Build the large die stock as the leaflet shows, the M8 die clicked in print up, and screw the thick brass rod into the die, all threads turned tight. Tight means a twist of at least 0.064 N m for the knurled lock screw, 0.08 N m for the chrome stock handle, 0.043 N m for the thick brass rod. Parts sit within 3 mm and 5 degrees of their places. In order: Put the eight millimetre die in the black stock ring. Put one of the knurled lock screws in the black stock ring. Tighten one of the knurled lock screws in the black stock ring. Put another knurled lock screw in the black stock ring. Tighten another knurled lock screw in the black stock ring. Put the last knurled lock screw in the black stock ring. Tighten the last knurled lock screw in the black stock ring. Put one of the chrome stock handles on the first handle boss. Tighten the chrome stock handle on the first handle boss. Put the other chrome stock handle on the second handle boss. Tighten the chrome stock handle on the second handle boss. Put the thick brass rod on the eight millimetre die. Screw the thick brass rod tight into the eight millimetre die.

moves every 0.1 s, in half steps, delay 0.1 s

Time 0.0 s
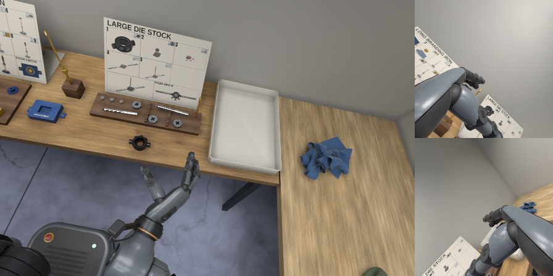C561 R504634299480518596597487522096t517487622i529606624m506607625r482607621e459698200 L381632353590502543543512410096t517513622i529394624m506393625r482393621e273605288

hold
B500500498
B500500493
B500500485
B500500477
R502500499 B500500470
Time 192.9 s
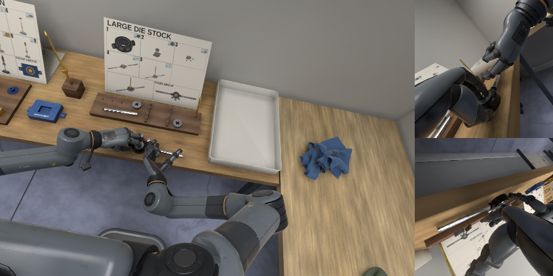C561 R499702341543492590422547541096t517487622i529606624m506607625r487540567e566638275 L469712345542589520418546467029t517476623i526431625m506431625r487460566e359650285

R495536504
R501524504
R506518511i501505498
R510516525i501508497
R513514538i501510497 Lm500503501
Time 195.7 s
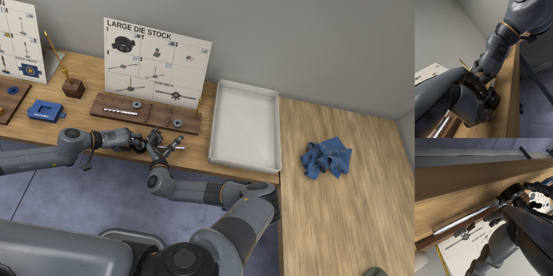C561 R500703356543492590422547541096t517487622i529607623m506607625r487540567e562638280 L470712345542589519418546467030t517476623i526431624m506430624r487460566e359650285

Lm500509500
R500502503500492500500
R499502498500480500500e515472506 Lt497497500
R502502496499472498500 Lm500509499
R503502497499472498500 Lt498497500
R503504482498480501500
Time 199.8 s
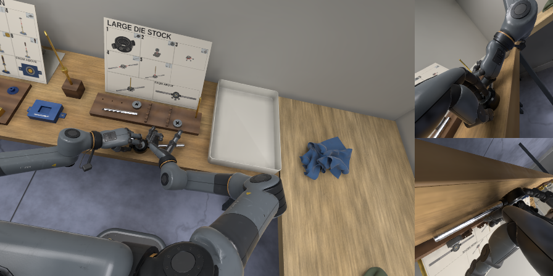C561 R498706361522494597414546522096t517487622i529608622m506607625r487540567e563632284 L470712344542589519418546467029t517476623i526431624m506431624r487460566e359650285

R504482505i500504498 L493524504497500505500
R502484499i500499500
R502494480i500497501
R502502455i500498501 Lt497498499
R502514452
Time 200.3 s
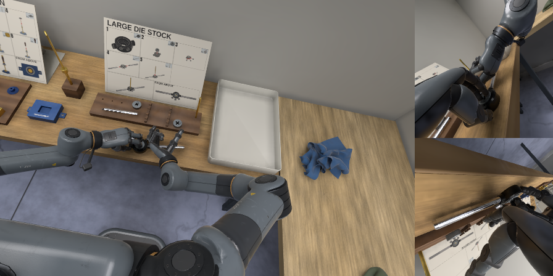C561 R499703358522493597415547523096t517487622i529605624m506607625r487540567e565630282 L470712345542589519418546467029t515476624i526431624m506431624r487460566e359650285

R502528475 Lt498498499
R499532496e488514505 Lt498498500m500512498
R499520506
R501516517
R501516536i501507498 Lt499498500m500512497
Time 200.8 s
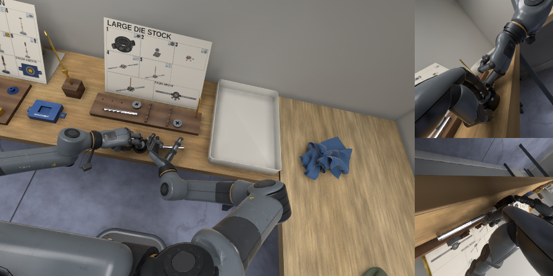C561 R499706353522492597414546523096t517487622i529601625m506607625r487540567e565633281 L470711345542589520418546467028t515475624i526431624m506431625r487460566e359650285

R501516546i501508497
R502516550i501509497
R501506538i501509497
R502490522i501508497 Lt499499499
R502482509
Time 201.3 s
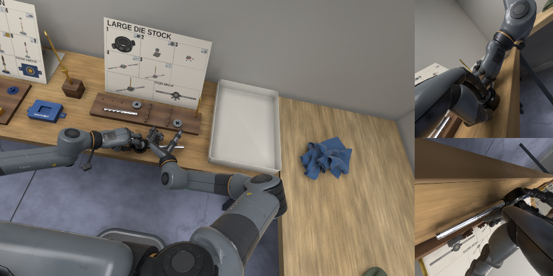C561 R499706361522494597414547522096t517487622i529609622m506607625r487540567e563632283 L470712345542589519418546467028t516475624i526431624m506431624r487460566e359650285

R500484497i500499500 Lt499499499
R501494494i500496502
Lt499498500
Lt500498500
hold
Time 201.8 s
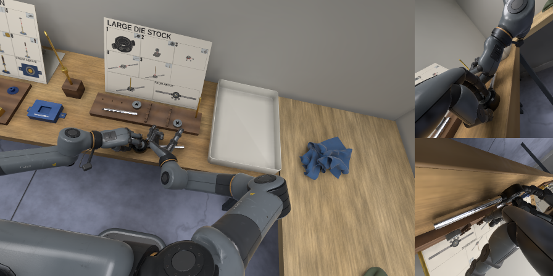C561 R499703361522492597415548523096t517487622i529607623m506607625r487540567e565631283 L470712345542589519418546467028t516476623i526431624m506431624r487460566e359650285

Lm500511498
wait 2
R514488504498502501500t500505502i499490502m500495500 Lt499499500
R525476502496506508500t500511502i498485502m500489500 Lm500510498
R520484499489518525500t500511502i499485501m500489500e515488490
R509500495481532539500t500511501i499490500m500489500e505506491
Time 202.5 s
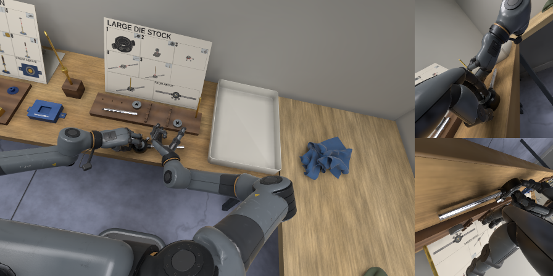C561 R503700361526496596414544526086t517494624i528595625m506599625r487540567e567628281 L470712345542589519418546467028t517475624i526431624m506431624r487460566e359650285

R503504495477538545500t500510500i499491500m500488500
R503506495477538548500t500509500i499490500m500488500 Lm500510499
R503506495477538548500t500509500i499490500m500488500
R506504495478538546500t500509500i499490500m500488500 Lt499500500m500510499
R506504495478538546500t500509500i499488500m500488500
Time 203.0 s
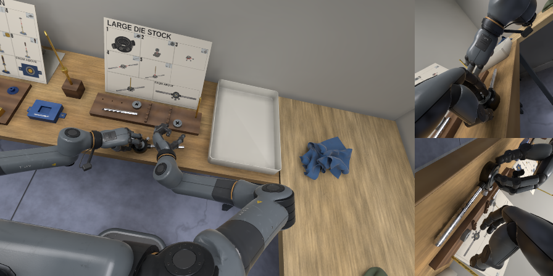C561 R505702358552533579415513551056t517509624i526579625m506582625r487540567e568632277 L470711345542589519418546467028t517475624i526431624m506431624r487460566e359650285

R507506496477538548500t500508500i499494500m500488500e504504489 Lm500509498
R507506496477538548500t500509500i499494500m500494500e505500491
R509504498477538548500t500510500m500496500e507502489
R510506497477538548500t500504499i500495499m500497499e509502485 Lm500509499
R510506497478536546500t501515496i499491497m500491497r500500498e509500485
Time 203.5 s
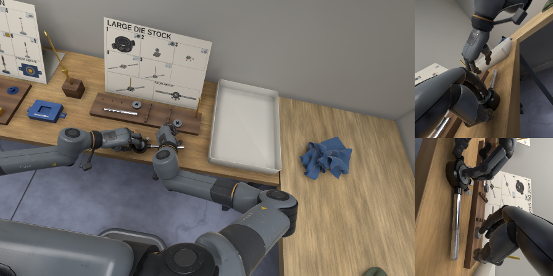C561 R507704355551572547438493578031t517522624i526569625m506569625r487540567e570633274 L470712345542589519418546467028t517475624i526431624m506431624r487460566e359650285

R510506497478536546500t500502500i500499500m500499500r500500501
R513508497477538548500i500502501m500502501r500500501 Lm500508499
R514506499477538548500t499496501r500500501
R513508497477538545500i500502500
R513510497479534543500
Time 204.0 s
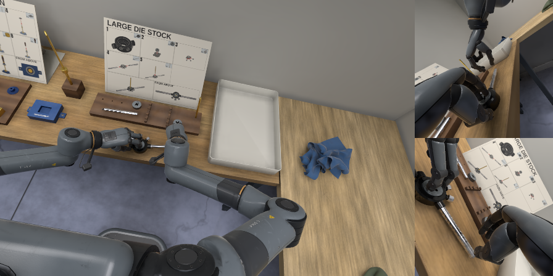C561 R510706352523596514475492596025t517526624i525567625m506568625r487540567e573633269 L470711345542589519418546467028t517475624i526431624m506431624r487460566e359650285

R513514497482530538500
R507522499488520523500
R504530502495508509500e497506500
R501522504 Lt499500500
hold
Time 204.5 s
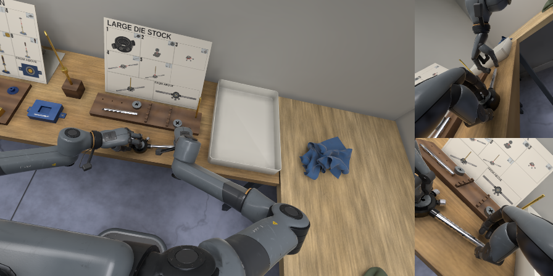C561 R512712350500600500495500600026t517525623i525568625m506568625r487540567e574634266 L470712345542589519418546467028t517475624i526431624m506431624r487460566e359650285

hold
hold
R500518503 Lm500507499
R497532500t500502500i500497500m500497500
R494526487503512497500t501504499i500498499m500497499 Lt499501500
R494512471509524498500t502516496i499493498m500492497r500500498 Lm500507500
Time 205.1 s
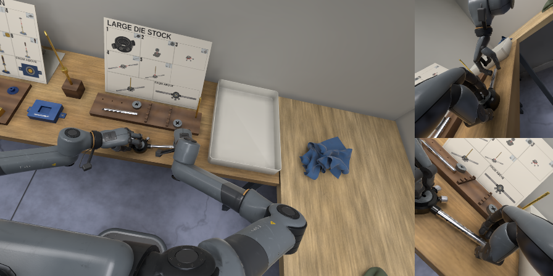C561 R511715350501600500494500600025t517526623i525567625m506568625r487540567e573636266 L470712345542589519418546467028t517475624i526431624m506431624r487460566e359650285

R490504459512530498500t500501500i500499500m500499499r500500499
R489502455513532497500t501509498i500495499m500494498r500500499
R487502456513534497500t501514495i499491498m500491497r500500497 Lt501500500
R487502456512534495500t502517494i499490497e480536475
R488502458512534495500t501513496i499491498m500491497r500500497e478534479
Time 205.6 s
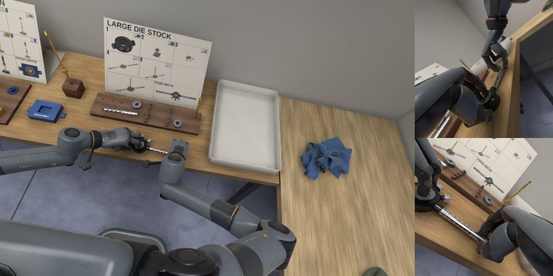C561 R509716339504599510522489597010t518536621i525562624m506562623r487540565e570646257 L470712345542589519418546467029t516476624i526431624m506431624r487460566e359650285

R490504459515534496500t501508498i499494498m500493498r500500497e474538478
R493504467521526491500t500504499i500496499m500495499e473536480 Lm500506500
R497506474529516484500t500501500i500497499m500497499r500500497e473530483
R500508484542508478500t499498501i500499500m500498499r500500497e473528489
R498510491550502472500t499497501m500499499r500501498e469528497 Lm500508499
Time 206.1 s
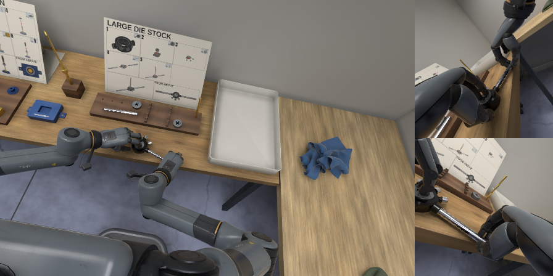C561 R506716330516595527544469584009t518536621i525562624m506562624r487540560e563655251 L470712345542589519418546467029t517476624i526431624m506430625r487460566e359650285

R496510495542500476500t499496501i500501501e470524501
R497508500530500483500i500501500m500499500r500501501e477516503
R498506501515500490500i500499500r500500502
R500504503t499496501i500502500m500502501r500499508
Rm500503501r500498507 Lm500508499
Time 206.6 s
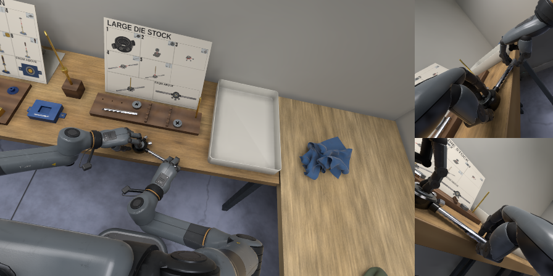C561 R506716329532576556536435567014t517532623i525563624m506562624r487541559e556660251 L470712345542589520418546467029t517476624i526431624m506430625r487460566e359650285

Rr500500506
Rt500499500m500501500r500500502
hold
hold
R500500503501496502500
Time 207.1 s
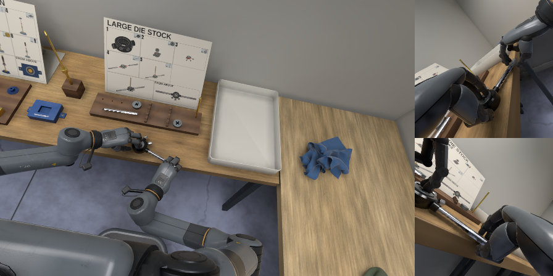C561 R506717329532576556536435567019t517529623i525565625m506565625r487540567e556660251 L470712345542589520418546467029t517476624i526431624m506430625r487460566e359650285

Rt500503500i500497500m500497500
R500502503500498500500t500505500i500495500m500495500
Rm500495500
Rt500504500m500499500 Lm500509499
R500502503t500504500i500500499
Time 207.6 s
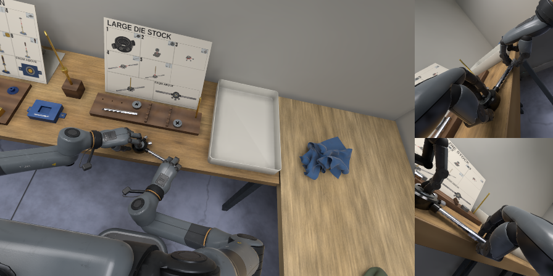C561 R506716329530576557535435568012t517533624i525562625m506562625r487540567e557660251 L470712345542589520418546467029t517476624i526431624m506430625r487460566e359650285

Rt501505499i500496499m500496499
Rt502518493i499489496m500488495r500500498
Rt504530485i498482493m500482491r500500497
Rt505534482i498480492m500481490
Rr500500497
Rr500500497
hold
Rr500500497
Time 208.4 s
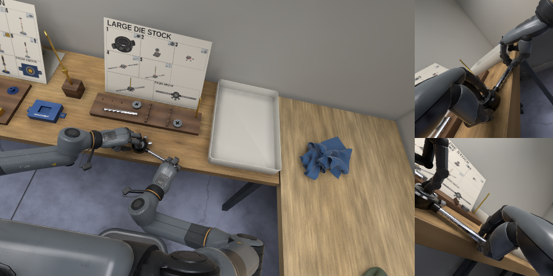C561 R506716329530576557535435568007t516536623i525560624m506560624r487540562e557660251 L470712345542589520418546467029t517476624i526431624m506430625r487460566e359650285

hold
hold
Rr500501497
R498500501
hold
Lm500510498
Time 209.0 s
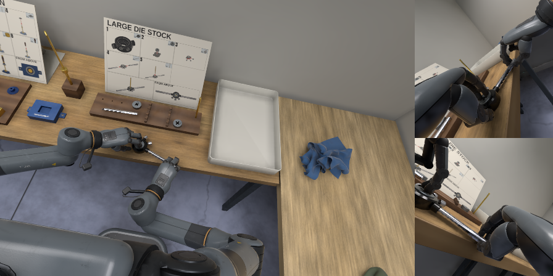C561 R506716329530576557535435568007t516536623i525560624m506560624r487541558e557660251 L470712345542589520418546467029t517476624i526431624m506430625r487460566e359650285

R500500503r500501499
hold
R500500503495500504500
R501498504488500507500
R502498506479500509500
R502498506473500512500
